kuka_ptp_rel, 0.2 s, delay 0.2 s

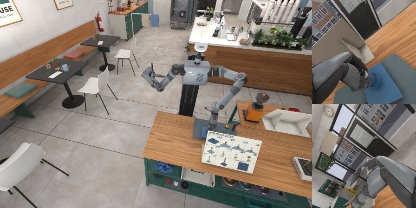R joints 4 31 57 119 -86 81 -118, 418 -365 515, 42 91 1, 90 -42 -10, 96, tips 17 -13 122, 29 106 123, 6 107 125, -18 107 121. L joints 94 61 -111 97 -120 36 -108, 596 149 118, 1 0 -100, -99 10 -1, 26, tips 16 -25 124, 25 -68 125, 6 -67 125, -13 -40 67. Torso joints 679. Base. Camera 1649 -282 1315, -74 -8 -67, -11 99 0

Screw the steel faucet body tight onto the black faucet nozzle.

R: PTP_REL {A1 -0.02, A2 -0.01, A3 0.05, A4 0.01, A5 0.04, A6 0.03, A7 0.00}
L: PTP_REL {A1 0.03, A2 0.03, A3 0.00, A4 0.08, A5 -0.06, A6 0.04, A7 0.07}
L: GRIP(7.9)
L: SET_thumb({thumb_x 2.2, thumb_y -15.9, thumb_z -6.9})
L: SET_index({index_x -0.5, index_y 8.5, index_z -2.7})
L: SET_middle({middle_x 0.0, middle_y 6.9, middle_z -3.6})
L: SET_ring({ring_x 0.0, ring_y 0.0, ring_z -1.0})
